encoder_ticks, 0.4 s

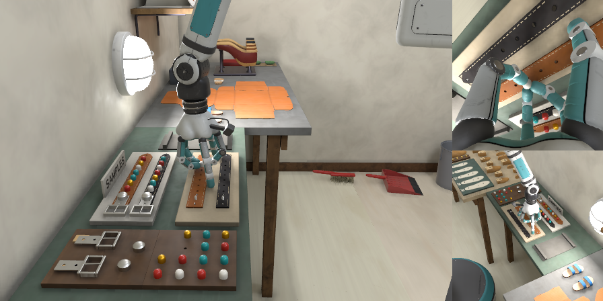R joints -6 70 88 -3 25 -16, 579 50 15, -5 -3 -100, 91 42 -6, 10, tips 0 -13 132, 89 -29 145, 7 10 132, -8 11 132, -89 -29 145. Torso joints 867. Base. Camera 134 798 437, 41 -82 -40, -90 -44 -1
1980,2845,3048,2016,2333,1865,10,0,-13,132,89,-29,145,7,10,132,-8,11,132,-89,-29,145,867,0,0,2048

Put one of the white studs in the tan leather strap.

1979,2853,3042,2016,2330,1865,7,0,-12,131,97,-31,141,6,8,131,-7,8,131,-96,-31,141,867,0,0,2048
